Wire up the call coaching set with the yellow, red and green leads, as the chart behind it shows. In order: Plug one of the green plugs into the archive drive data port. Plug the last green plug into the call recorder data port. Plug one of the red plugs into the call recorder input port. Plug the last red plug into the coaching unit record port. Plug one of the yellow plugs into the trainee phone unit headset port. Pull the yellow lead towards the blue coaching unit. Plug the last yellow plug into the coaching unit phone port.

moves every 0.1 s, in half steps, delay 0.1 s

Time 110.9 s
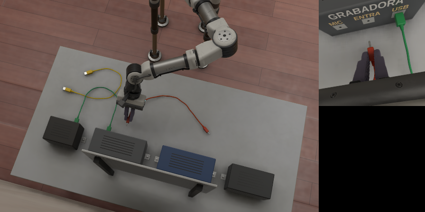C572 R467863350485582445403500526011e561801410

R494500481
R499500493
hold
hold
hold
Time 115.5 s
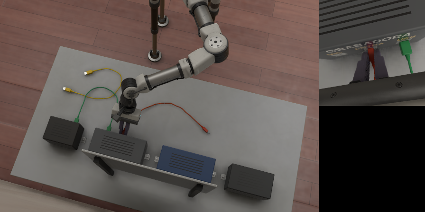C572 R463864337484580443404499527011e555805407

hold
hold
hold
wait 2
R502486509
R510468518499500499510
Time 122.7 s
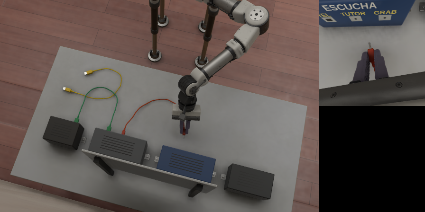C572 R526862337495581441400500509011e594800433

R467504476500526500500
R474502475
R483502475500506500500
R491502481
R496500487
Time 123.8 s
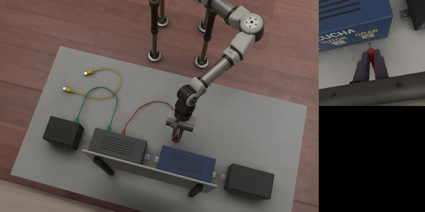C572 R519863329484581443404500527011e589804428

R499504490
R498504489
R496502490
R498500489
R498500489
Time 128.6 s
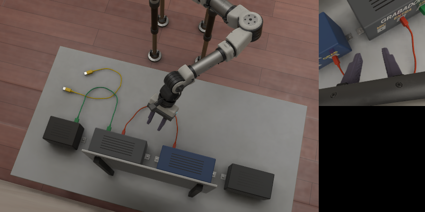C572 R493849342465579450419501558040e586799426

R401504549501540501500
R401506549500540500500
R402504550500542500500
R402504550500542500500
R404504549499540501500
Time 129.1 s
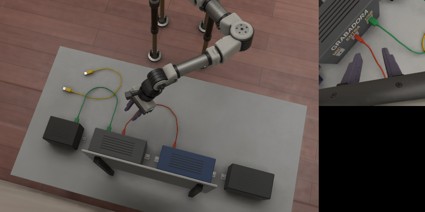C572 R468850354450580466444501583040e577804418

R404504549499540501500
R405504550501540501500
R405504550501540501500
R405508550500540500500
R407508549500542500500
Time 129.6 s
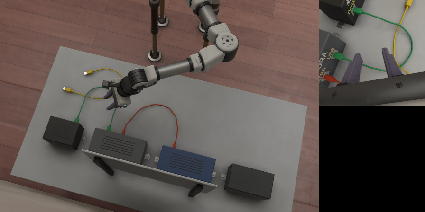C572 R444851367441579485476500597040e562809409

R407510552500542500500
R408512550499540501500
R412516552499540501500
R423518545500538500500
R434520540501536501500
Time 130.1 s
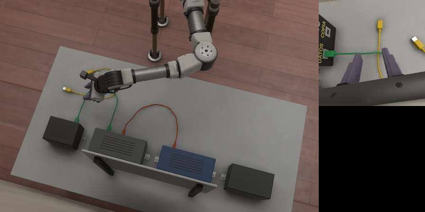C572 R421854379440580506512501599040e542816403

R452516530501530501500
R468514521500522500500
R485506511
R496502504500504500500
hold
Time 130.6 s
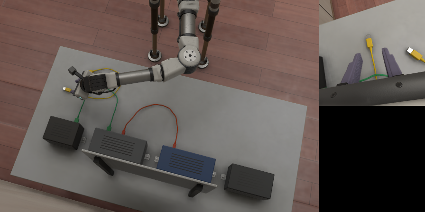C572 R409858387443580521534500594040e528820402

hold
hold
R494508500500498500492
R484518501
R474530504
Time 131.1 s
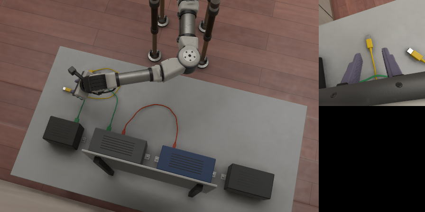C572 R409859387443579521534500594038e528821402

R468536507
R467542508
R470544505
R474542504
R480536505
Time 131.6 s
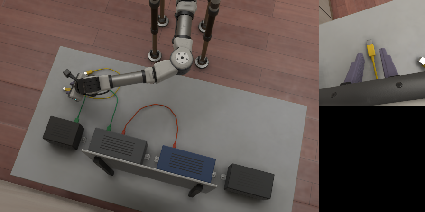C572 R401868388443580521534500594032e522825402

R487526504
R493518501
R497508500
hold
R500502500500500500468
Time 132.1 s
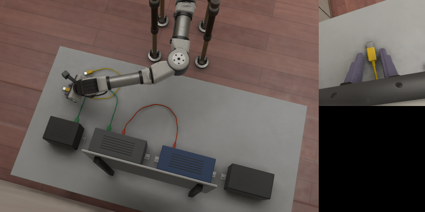C572 R399873389443579520534500594032e519828403

hold
hold
hold
hold
hold
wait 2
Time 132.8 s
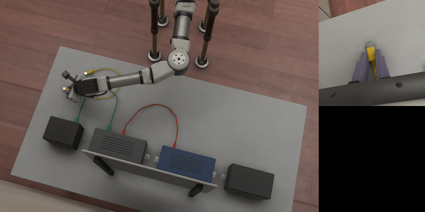C572 R399873388443579520534500594014e519828403

R503486500
R508466500500498500500
R520434504500494500500
R533418513500490500500
R548414532500484500500
R560428551500480500500
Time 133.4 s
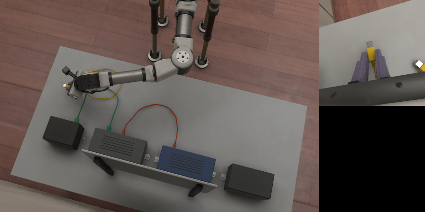C572 R402862390442579518530500595014e524821402

R567452572500480500500
R571474582501480499500
R578490581501478499500
R587498570501478499500
R599500553500478500500
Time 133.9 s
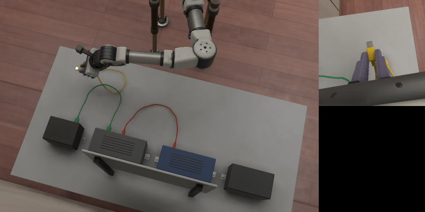C572 R419851406440579507512500599014e545808404

R607500535500478500500
R613500515501478499500
R613502498501478499500
R614500483500478500500
R615500475499478499500
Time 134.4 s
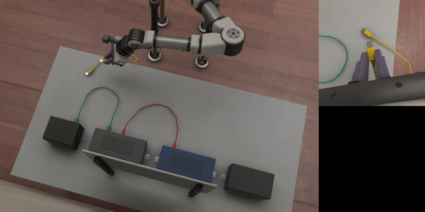C572 R446851414439579495493500600014e572803415

R614500468500478500500
R611500465501478499500
R611500462500478500500
R612500464499478499500
R612500464499478499500
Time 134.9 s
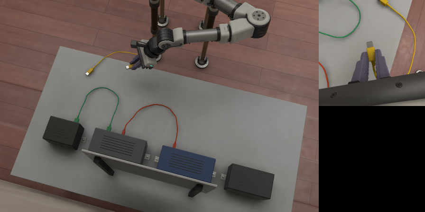C572 R474851407441579484473500596014e597805436

R611500465501478499500
R610500463500478500500
R612500464500478500500
R612498464500476500500
R612498464500476500500
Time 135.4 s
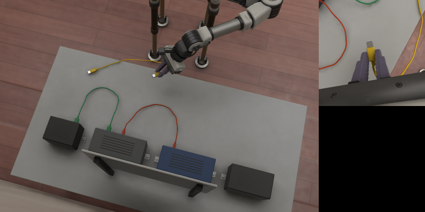C572 R503851398445579473456500590014e612810461

R612500464499478499500
R612500464500478500500
R612500464500478500500
R613500461501478499500
R610502455501478499500
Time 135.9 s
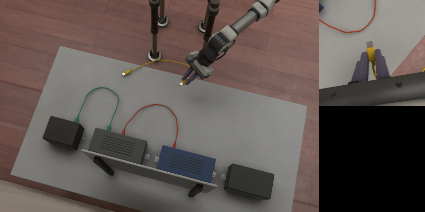C572 R531851389451579462439500579014e618815480

R606504448500476500500
R602508440499476499500
R597510432499478499500
R589512423500478500500
R584514414500478500500
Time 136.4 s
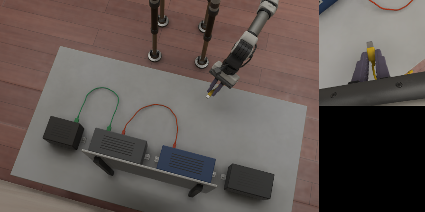C572 R558852376460579454425500566014e618817485

R574516406500476500500
R566518403499476499500
R556522398500476500500
R552522394500476500500
R547524391500478500500
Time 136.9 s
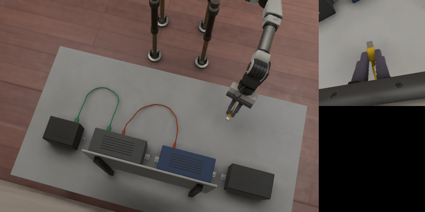C572 R577857353470579447413500550014e616817472

R543522389499478499500
R537522389499478499500
R533520390499478499500
R524518398500482500500
R515514409499486501500
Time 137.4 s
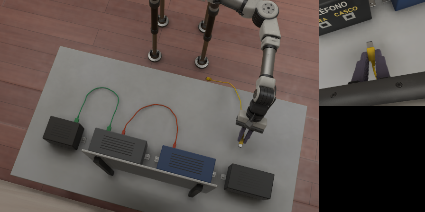C572 R588862326480580443406500533014e608819450

R504508432
R497502455
R496498477
R498498491499500499500
R499500499
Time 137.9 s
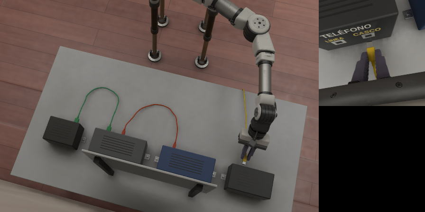C572 R590864311483579441404500527014e599820436

hold
hold
hold
hold
hold
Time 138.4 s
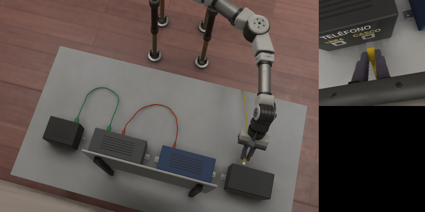C572 R589864311484579441404500527014e599820436

hold
hold
hold
hold
hold
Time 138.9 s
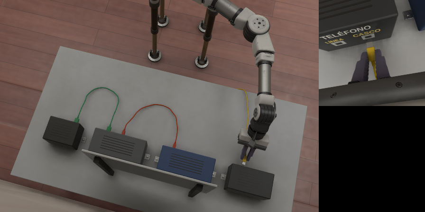C572 R589864311484579441404500527014e599820436

hold
hold
hold
hold
hold
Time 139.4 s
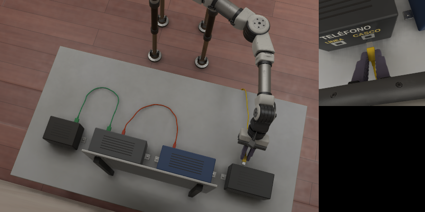C572 R589864311484579441404500527014e599820436

hold
hold
hold
R499500496
R500502492
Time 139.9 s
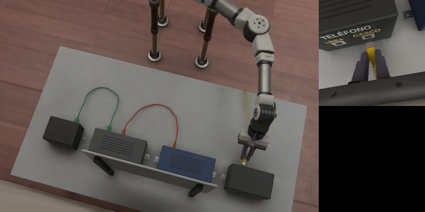C572 R589864311484579441404500527014e599820436

R498502489
R498500489
R496500487
R498500489
R498500489
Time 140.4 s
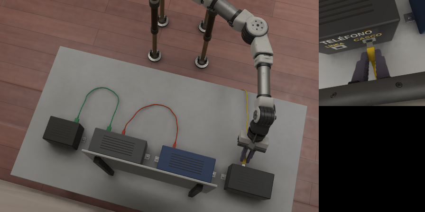C572 R589864308484579441404500527014e597820434

R496500490
R498500489
R496500487
R497500484
R497500484496500501500
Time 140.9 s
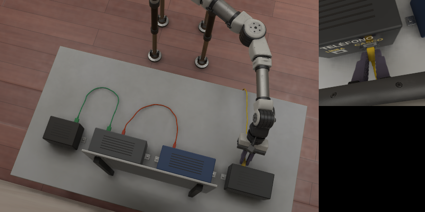C572 R588864306484579441404500527014e594820431

R495500483
R497500481
R495500480496498501500
R500500500497500500500
R500500500
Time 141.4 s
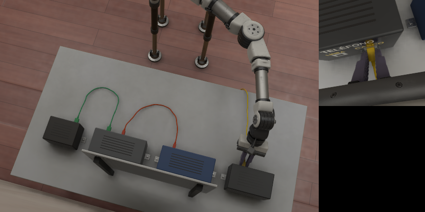C572 R588864305483579441404500527014e593821429

hold
hold
hold
hold
hold
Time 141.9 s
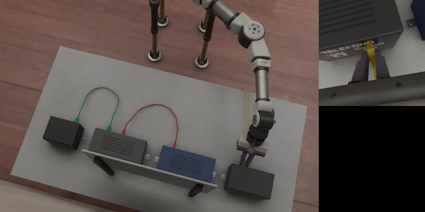C572 R588864305483579440404500528014e593821430

hold
R500500500499500501500
R501498501
R501498504497500500500
hold
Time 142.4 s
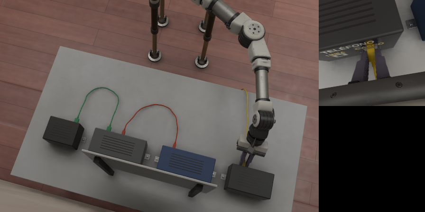C572 R588864305483578440404500527014e594821430

hold
hold
R500498500
hold
hold
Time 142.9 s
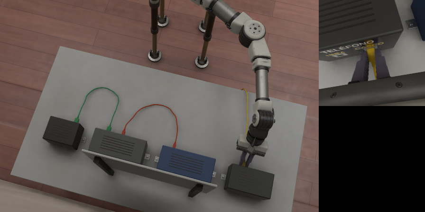C572 R588864305483578439404501527014e594821431

hold
R501498501500500500519
hold
hold
hold
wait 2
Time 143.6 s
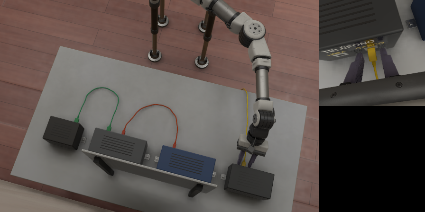C572 R588864305483578439404501528033e594821431

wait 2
R501486510
R506470524500498500507
R513450550500496500500
R516442572503494500500
R518448594503488500500
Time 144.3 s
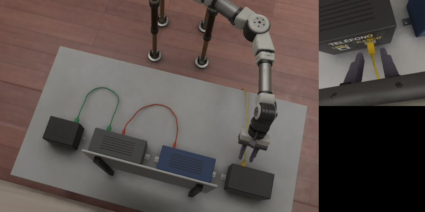C572 R589857311484578439403501526033e598818436

R516462607504482499500
R516480617506480500500
R515490618506480500500
R516500620506480500500
R515506618507480502500
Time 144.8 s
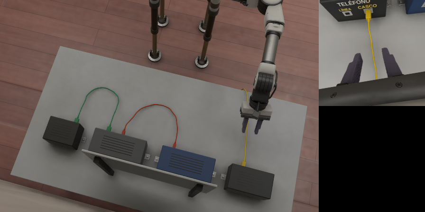C572 R593850339494580440401501510040e612807460

R515510618507478502500
R515514618507478502500
R512516618507478499500
R514518614507480502500
R513522604507480502500
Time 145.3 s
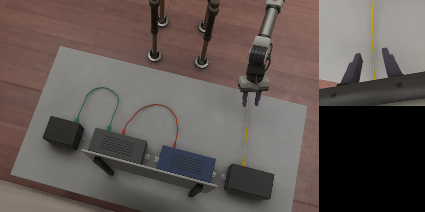C572 R597853368505583444400500492040e616801486

R514524590507480502500
R508520566506484500500
R506514543503490500500
R503508521501494501500
hold
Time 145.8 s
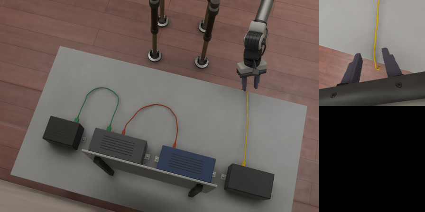C572 R599858386511585448402500479040e616799503

hold
hold
hold
R499510493499512499497
R498522486499526499500
R497538481497536500500
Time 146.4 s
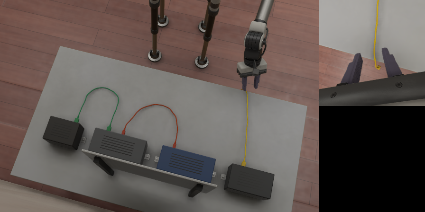C572 R599859386509585447401500483040e616799504

R498546480497536500500
R498550483497526500497
R499544487
R499532493500502500497
R500520497500500500500
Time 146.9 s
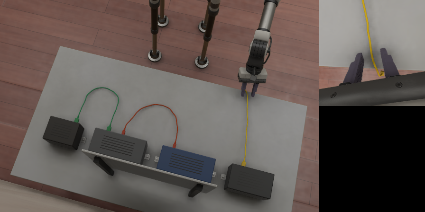C572 R599870382497584446400500504031e618809502

R500510500500500500497
R500504500
R500500500500500500497
hold
R500500500500500500497
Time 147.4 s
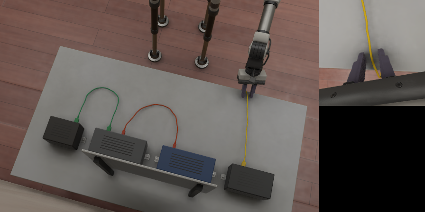C572 R599872381497584446400500504025e618811501

R500500500
R500500500500500500497
hold
R500500500500500500497
hold
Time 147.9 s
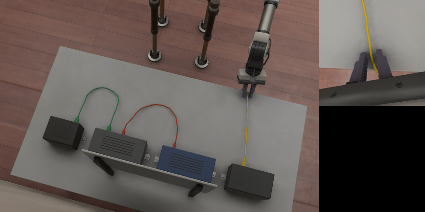C572 R599872381497584446400500504016e618811501

R500500500500500500497
hold
R500500500500500500497
hold
R500500500500500500497
